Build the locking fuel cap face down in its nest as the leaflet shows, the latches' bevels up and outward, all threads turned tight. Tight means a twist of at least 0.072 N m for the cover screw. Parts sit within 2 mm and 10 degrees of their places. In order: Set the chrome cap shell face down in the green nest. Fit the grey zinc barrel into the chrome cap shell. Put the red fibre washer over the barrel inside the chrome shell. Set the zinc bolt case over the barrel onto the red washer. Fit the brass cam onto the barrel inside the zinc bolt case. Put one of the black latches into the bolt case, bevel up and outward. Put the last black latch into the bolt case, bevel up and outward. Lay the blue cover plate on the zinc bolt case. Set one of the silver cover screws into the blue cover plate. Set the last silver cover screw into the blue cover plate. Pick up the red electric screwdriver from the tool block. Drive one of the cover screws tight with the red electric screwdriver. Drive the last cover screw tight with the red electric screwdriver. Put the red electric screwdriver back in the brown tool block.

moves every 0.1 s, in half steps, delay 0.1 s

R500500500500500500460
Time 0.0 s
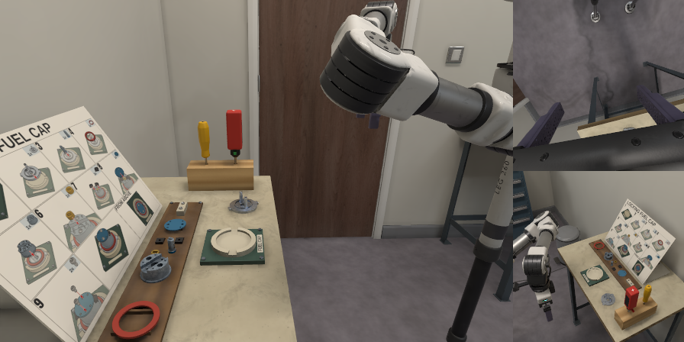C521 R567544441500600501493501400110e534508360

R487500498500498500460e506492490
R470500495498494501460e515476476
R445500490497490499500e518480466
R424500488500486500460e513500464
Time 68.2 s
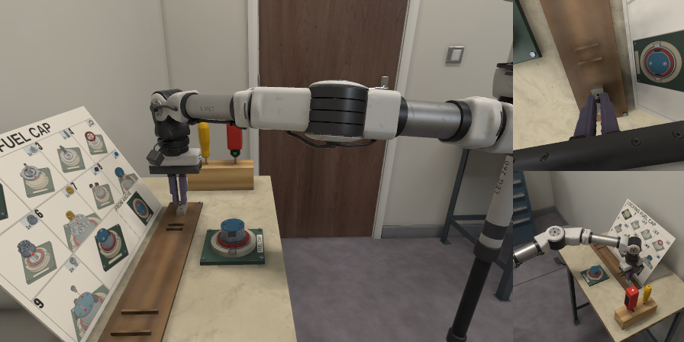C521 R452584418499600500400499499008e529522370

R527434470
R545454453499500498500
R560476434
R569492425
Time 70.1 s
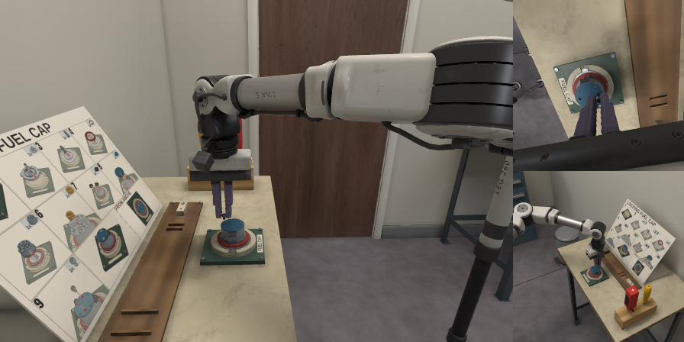C521 R482577385500600500400500499008e550511328

R501510502502500499500
R500512500
R500510500
R500510500
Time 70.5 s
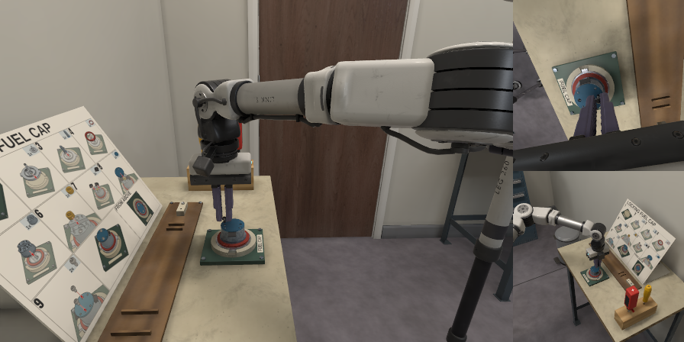C521 R482579386500600500400500499008e550512327

R500510500
R500510500
hold
R500502500
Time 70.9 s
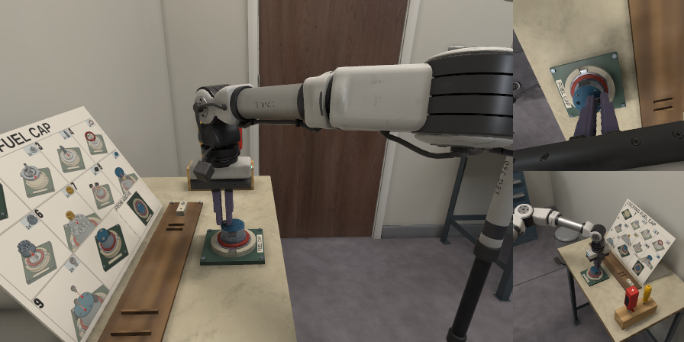C521 R482581386500600500400500499008e550513327

hold
hold
R500500500500500500510
R500500500500500500506
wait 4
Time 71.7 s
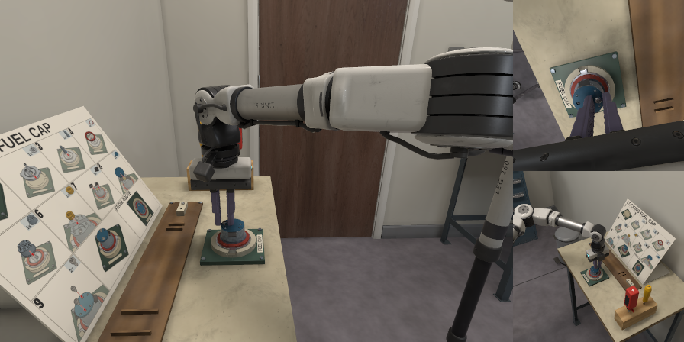C521 R482581386500600500400500499014e550513327

R500494500
R498480501
R491470509500500500504
R480472526
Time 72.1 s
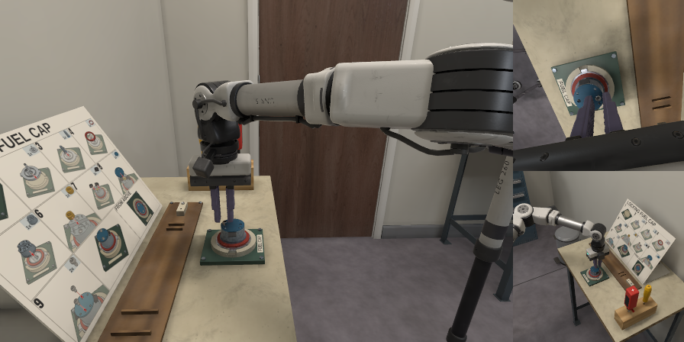C521 R481578386500600500400500499014e550511328

R465482545
R450492560
R443498571
R439500577
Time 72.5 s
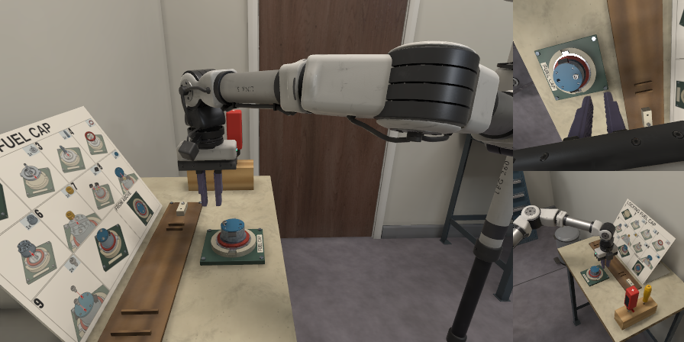C521 R472575398501600501400501499018e541512341

R439500577
R437502578499498503500
R440506575
R445518567
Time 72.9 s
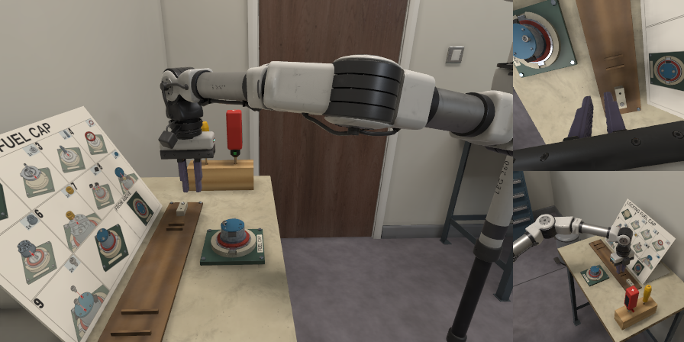C521 R459576415501600500400501498018e532516362

R456532553
R469542536
R483544520
R492534506
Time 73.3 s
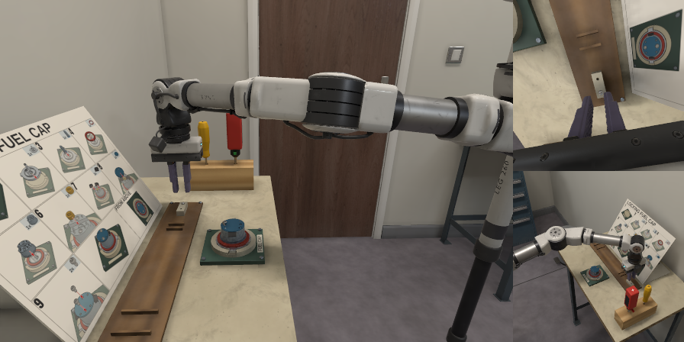C521 R452584424500600500400500498018e528523376

R496522502
R498510501
R500504500
hold
